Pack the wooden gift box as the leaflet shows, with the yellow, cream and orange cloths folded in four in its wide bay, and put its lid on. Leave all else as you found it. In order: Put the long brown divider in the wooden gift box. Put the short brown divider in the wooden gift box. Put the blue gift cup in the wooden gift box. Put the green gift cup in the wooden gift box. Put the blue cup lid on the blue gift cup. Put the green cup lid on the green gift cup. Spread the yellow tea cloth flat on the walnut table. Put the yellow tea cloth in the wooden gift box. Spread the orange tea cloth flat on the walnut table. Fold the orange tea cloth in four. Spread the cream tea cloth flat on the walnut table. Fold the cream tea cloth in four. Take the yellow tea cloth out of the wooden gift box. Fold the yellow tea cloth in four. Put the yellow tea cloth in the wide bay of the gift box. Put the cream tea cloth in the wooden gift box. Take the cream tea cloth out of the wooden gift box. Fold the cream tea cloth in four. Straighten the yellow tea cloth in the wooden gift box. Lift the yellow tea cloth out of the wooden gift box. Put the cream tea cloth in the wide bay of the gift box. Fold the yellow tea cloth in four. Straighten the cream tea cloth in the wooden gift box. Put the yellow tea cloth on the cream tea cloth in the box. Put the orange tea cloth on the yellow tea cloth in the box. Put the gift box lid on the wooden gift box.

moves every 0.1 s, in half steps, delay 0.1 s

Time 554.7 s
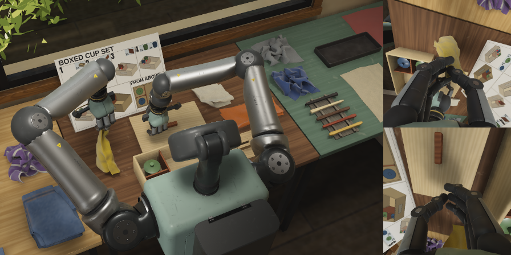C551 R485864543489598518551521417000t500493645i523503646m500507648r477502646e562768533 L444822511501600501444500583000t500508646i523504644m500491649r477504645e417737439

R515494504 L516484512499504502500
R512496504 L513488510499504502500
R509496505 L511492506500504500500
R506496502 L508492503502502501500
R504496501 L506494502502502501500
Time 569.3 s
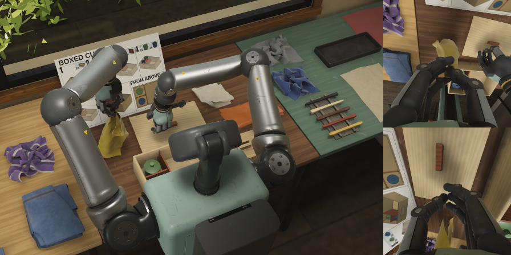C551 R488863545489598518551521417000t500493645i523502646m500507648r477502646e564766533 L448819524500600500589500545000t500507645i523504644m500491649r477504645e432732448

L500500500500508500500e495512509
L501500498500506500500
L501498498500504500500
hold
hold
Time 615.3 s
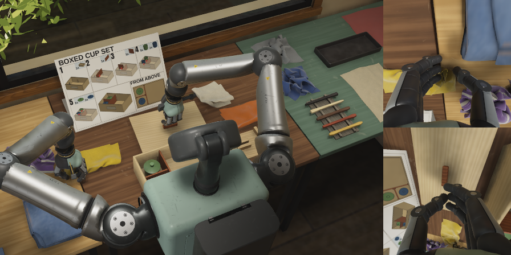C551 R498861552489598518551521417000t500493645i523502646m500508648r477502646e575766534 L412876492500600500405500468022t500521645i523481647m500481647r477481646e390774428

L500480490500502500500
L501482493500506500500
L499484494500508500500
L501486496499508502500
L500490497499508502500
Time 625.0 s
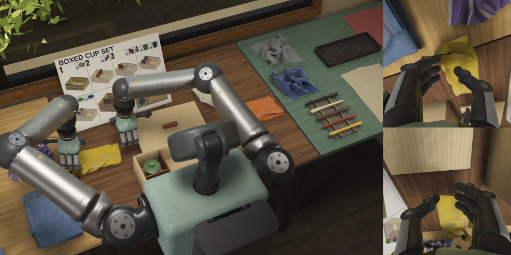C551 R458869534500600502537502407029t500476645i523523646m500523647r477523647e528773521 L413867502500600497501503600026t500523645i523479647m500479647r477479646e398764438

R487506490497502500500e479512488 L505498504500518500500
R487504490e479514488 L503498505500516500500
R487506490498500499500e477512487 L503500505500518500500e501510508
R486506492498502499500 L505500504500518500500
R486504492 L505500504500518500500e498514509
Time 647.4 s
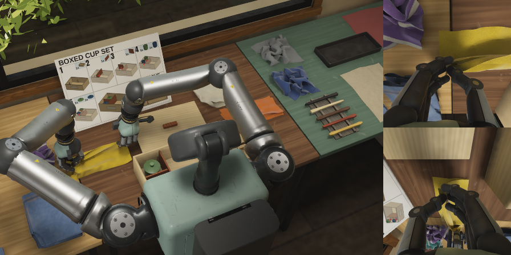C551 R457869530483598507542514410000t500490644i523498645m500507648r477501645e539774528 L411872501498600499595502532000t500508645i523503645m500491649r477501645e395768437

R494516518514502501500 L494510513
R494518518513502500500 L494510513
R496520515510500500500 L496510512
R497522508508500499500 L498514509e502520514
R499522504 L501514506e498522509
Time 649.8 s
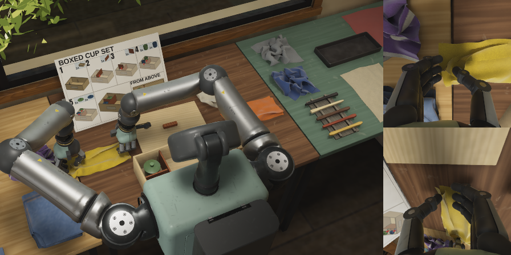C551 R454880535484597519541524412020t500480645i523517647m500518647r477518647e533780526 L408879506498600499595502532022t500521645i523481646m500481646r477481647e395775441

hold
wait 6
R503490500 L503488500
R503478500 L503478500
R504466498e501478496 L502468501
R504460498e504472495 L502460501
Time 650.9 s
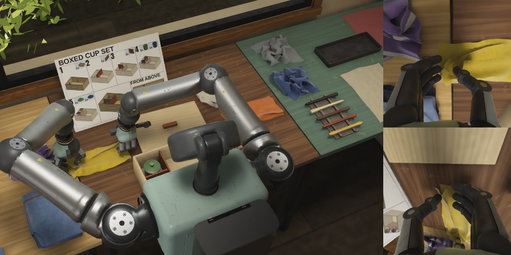C551 R454877535484597519541524412020t500480645i523518647m500518647r477518646e534777525 L408876506498600499595502532022t500521645i523481646m500481646r477481647e396773440

R512454501 L504456501
R523452503 L508458503500498500500
R535454507497500500500 L512464504499496502500
R547462509 L518474504499494502500
R553464511 L519480505500494500500
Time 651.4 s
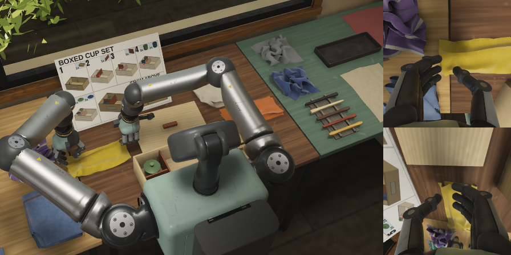C551 R460865536484597518541523412020t500480645i523518647m500518647r477518646e542769528 L410866507497600499594503534022t500521645i523481646m500481646r477481647e397768440

R554464509498500499500 L519482505500494500500
R554466509497500498500 L519482502500494500500
R555466511496500499500 L519482502500494500500
R555466511 L520482503500494500500
R555466511498500499500 L520482503500494500500
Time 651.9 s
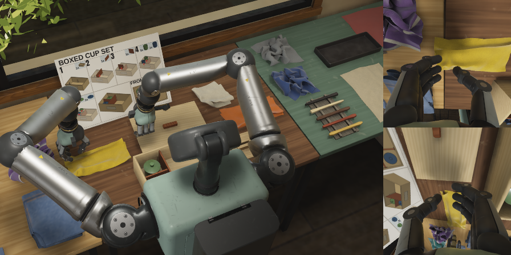C551 R474856539484597515541521411020t500480645i523518647m500518647r477518646e558763531 L415862508498600499592503540022t500521645i523481646m500481646r477481647e398766441

R554464509497500498500e550478501 L519482505500494500500
R552466508e548480500 L518482504500494500500
R549470508497500500500e548486500 L518482504500494500500
R545474507 L516484502500496500500e513484510
R538478507498500499500 L513488503500496500500e514480508
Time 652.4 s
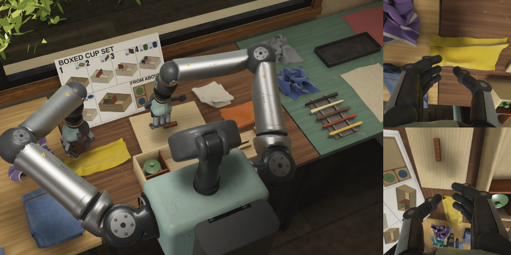C551 R488847541484598513541519411020t500480645i523518647m500518647r477518646e572758531 L419857509498600499589503545022t500521645i523481646m500481646r477481647e400763443

R529480505 L512490501e512484507
R520484503498500499500 L507492501500498500500e508492506
R514490501 L506494499
hold
R504498498 L501498498
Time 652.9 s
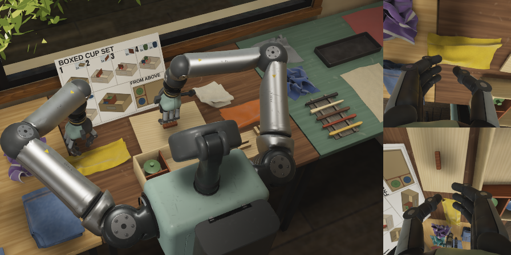C551 R494843543485598512541517411020t500480645i523518647m500518647r477518646e577757530 L421855510498600499588503547022t500521645i523481646m500481646r477481647e402761443

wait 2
R501498498
hold
L503502500t500504500i500496500m500496500r500496500
L507506501t500507500i500493500m500493500r500492500
L510512503500498500500t500510500i500490500m500490500r500489500
L515518504t500512500i500489500m500489500r500489500
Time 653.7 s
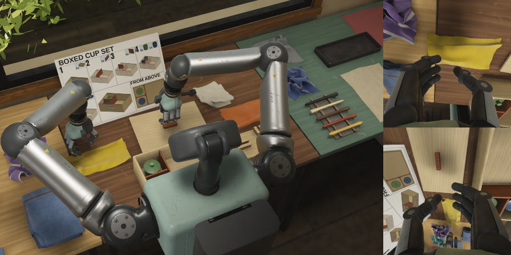C551 R494843542485598512541517411020t500480645i523518647m500518647r477518646e577757530 L422857511498600498588503547030t500524645i523477646m500477646r477477647e402761445

L519524508500496500500t500509500r500492500
L524528509
L525532510500496500500
L525534510502496501500
L524536509500496500500
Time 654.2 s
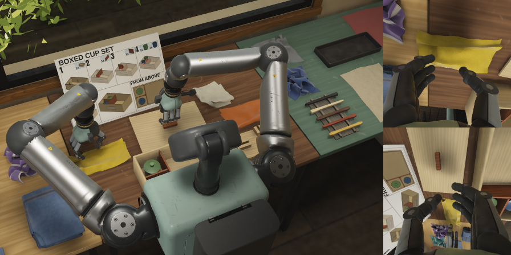C551 R494843543485598512541517411020t500480645i523518647m500518647r477518646e577757530 L427865513498600498587503550049t500534645i523468646m500468647r477467647e404766450

L523534510501496498500
L519534508501496498500
L516536505
L510536503502498501500
L506534499
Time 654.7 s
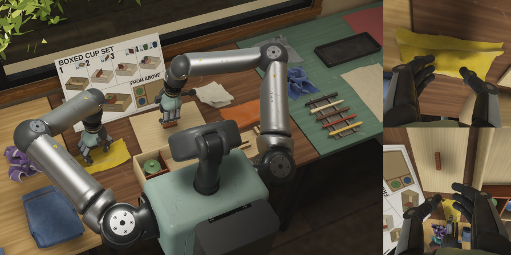C551 R494843542485598512541517411020t500480645i523518647m500518647r477518646e577757530 L433875516498600498585502552049t500534645i523467646m500467647r477467647e406772456

L503528500
L501524498
L501518498
L501514498
L501508498
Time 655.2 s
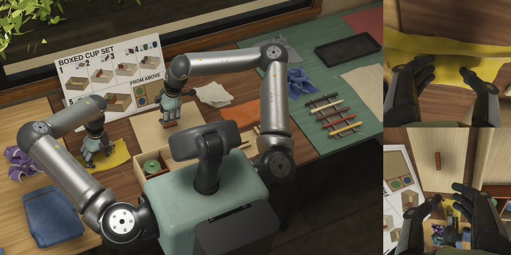C551 R494843543485598512541517411020t500480645i523518647m500518647r477518646e577757530 L433882516498600499585503553049t500534645i523467646m500467647r477467647e406776457

hold
L500504497
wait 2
Lt500497500i500503500m500503500r500504500
Lt500496500i500505500m500505500r500505500
hold
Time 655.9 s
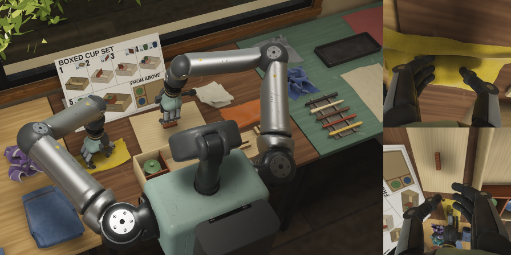C551 R495843542485598512541517411020t500480645i523518647m500518647r477518646e577757530 L433882516498600499585502553046t500533645i523469646m500469647r477469647e406776457

Lt500495500i500504500m500505500r500505500
Li500504500m500505500r500505500
Lt500496500i500504500m500505500r500505500
Lt500496500i500504500m500505500r500505500
Lt500496500i500504500m500505500r500505500
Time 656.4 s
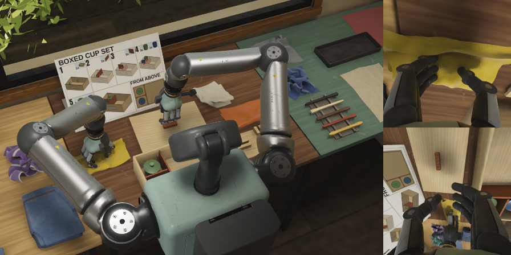C551 R495843542485598512541517411020t500480645i523518647m500518647r477518646e577757530 L433882516498600499585502553036t500530645i523475646m500476647r477474647e406776457

Lt500496500i500504500m500505500r500505500
Lt500496500i500504500m500505500r500505500
Lt500496500i500504500m500505500r500505500
Lt500496500i500504500m500505500r500505500
Lt500496500i500504500m500505500r500505500
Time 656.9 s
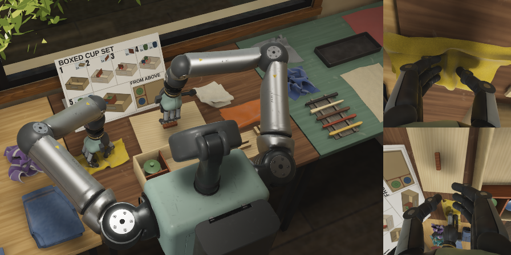C551 R495843542485598512541517411020t500480645i523518647m500518647r477518646e577757530 L433882516498600499585502553026t500526645i523481646m500483647r477481646e406776457

Lt500496500i500504500m500505500r500505500
Lt500496500i500504500m500505500r500505500
Lt500496500i500504500m500505500r500505500
Lt500496500i500504500m500505500r500505500
Li500504500m500505500r500505500
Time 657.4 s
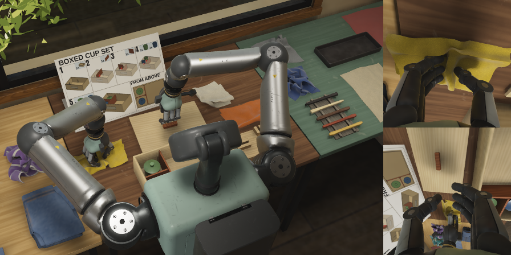C551 R495843542485598512541517411020t500480645i523518647m500518647r477518646e577757530 L433882516498600499585502553016t500523644i523486646m500488647r477487646e406776457

Lt500496500i500504500m500505500r500505500
Li500504500m500505500r500505500
Lt500496500i500504500m500506499r500505500
Lt500496500i500504500m500501499r500505500
Lt500501500i500504500r500505500
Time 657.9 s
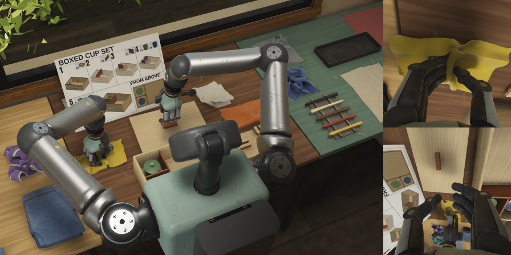C551 R495843542485598512541517411020t500480645i523518647m500518647r477518646e577757530 L433882516498600499585502553010t500520645i523492646m500492647r477494647e406776457

Lt500501500i500505500r500505500
Lt500501500i500505500r500505500
Li500505500
Li500500499r500501500
Lt500495499i500501499m500502500r500502499
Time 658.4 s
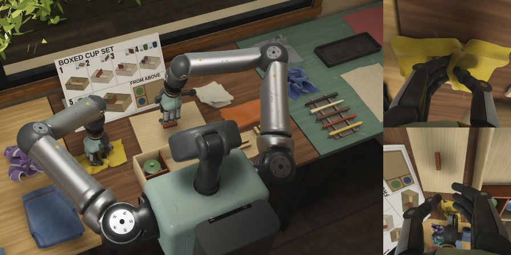C551 R494843542485598512541517411020t500480645i523518647m500518647r477518646e577757530 L433882516498600499585502553011t500521645i523497647m500492646r477499647e406776457

Lt500491498i500503499m500504499r500504498
Lt500489496i500504498m500505498r500505497
Lm500505498
Lt500491497i500503498r500505498
Li500502500m500504499
hold
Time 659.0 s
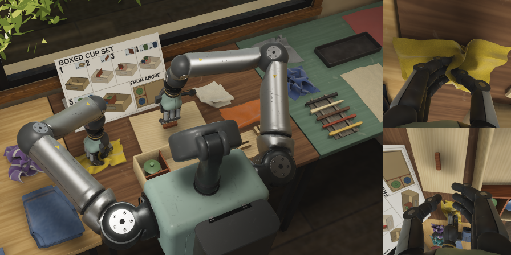C551 R495843542485598512541517411020t500480645i523518647m500518647r477518646e577757530 L433883516498600499585502553003t500516643i523500644m500495645r477501645e406776457

hold
hold
Li500502499
Lm500505499
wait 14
L502496497
L502486497
L503474500m500505498r500503499
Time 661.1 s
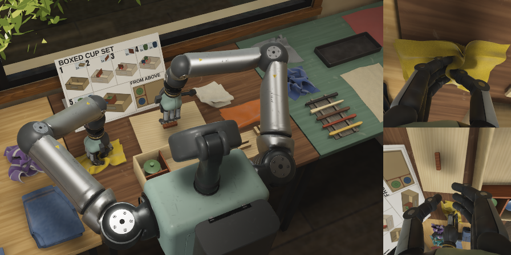C551 R494843543485598512541517411020t500480645i523518647m500518647r477518646e577757530 L433882516498600499585503553001t500514643i523502644m500495646r477502645e406776457

L503464500t500494498e509478502
L507456501i500501500
L512450501
L513448506i500501500m500506498
L516450505
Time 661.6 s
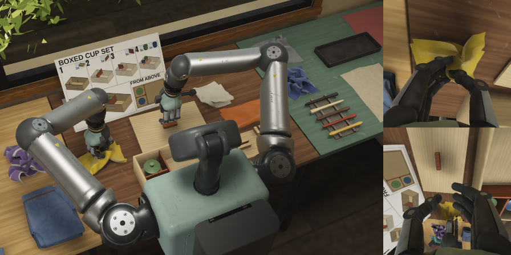C551 R494843542485598512541517411020t500480645i523518647m500518647r477518646e577757530 L435870517498600499585503553001t500513643i523503644m500495646r477503645e408768456

L519450508i500501500
L524452509
L527454511t500494498
L530456511500500497500
L532458515502502494500
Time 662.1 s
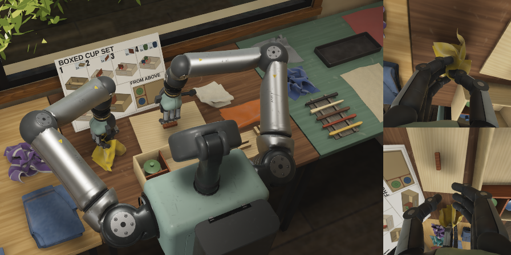C551 R495843543485598512541517411020t500480645i523518647m500518647r477518646e577757530 L442857520498600499585502553001t500513643i523503645m500494647r477503645e412762457

L533466513504504495500i500501500
L534472514504504495500m500507497
L533476513503502492500
L527480511503502492500
L521484509504502495500
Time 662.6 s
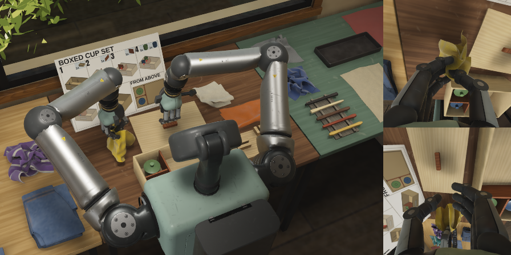C551 R495843543485598512541517411020t500480645i523518647m500518647r477518646e577757530 L450850524504600502586495550000t500513643i523504645m500494647r477503645e414760458

L516488505502502497500
L512490504
L506494502501500498500
hold
hold
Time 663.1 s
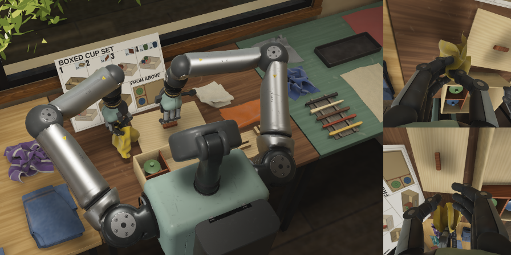C551 R495843543485598512541517411020t500480645i523518647m500518647r477518646e577757530 L453848526506600503587493550000t500513643i523504645m500494647r477503645e415759458

hold
hold
L500500497
L498500496
hold
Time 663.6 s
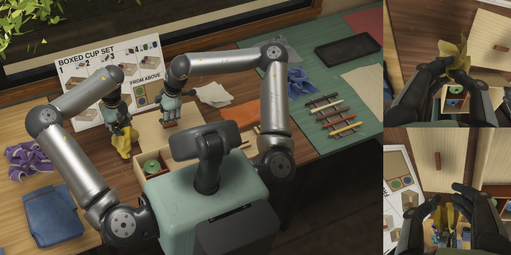C551 R495843543485598512541517411020t500480645i523518647m500518647r477518646e577757530 L453848525506600503587493550000t500513643i523504645m500494647r477503645e415759458

hold
hold
hold
hold
Li500497500r500497500
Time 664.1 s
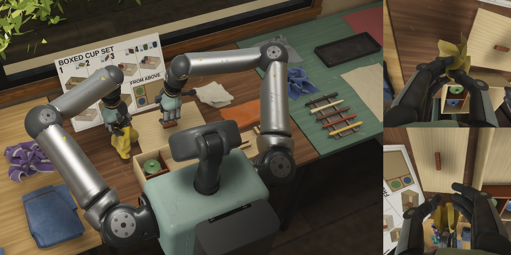C551 R495843543485598512541517411020t500480645i523518647m500518647r477518646e577757530 L452848525506600503587493550000t500513643i523504645m500494647r477503645e415759458

hold
Lr500497500
Li500497500r500497500
Li500497500r500497500
Li500497500r500497500
